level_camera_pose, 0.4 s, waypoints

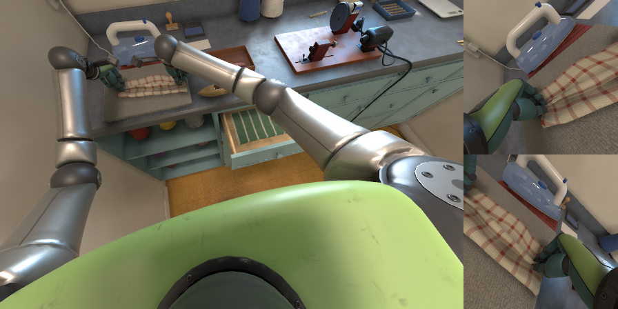R -232 486 551, 0 100 2, -31 -2 95, 0, tips 15 37 126, 21 50 126, 4 49 127, -12 48 122, -28 49 110. L -462 487 512, 0 100 2, 22 2 -98, 0, tips 17 -43 125, 21 -57 126, 4 -50 127, -12 -47 122, -27 -49 109. Camera 1427, 0 92 39, 100 0 0
R442622388500600502469498595000t500500500i500500500m500500500r500500500l500500500 L384622378500600502522502402000t500500500i500500500m500500500r500500500l500500500

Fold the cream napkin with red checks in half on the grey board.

Rt502521493i499491497m500494497r500501500 L385619375499600502522502402000t500483494i499508497m501507496
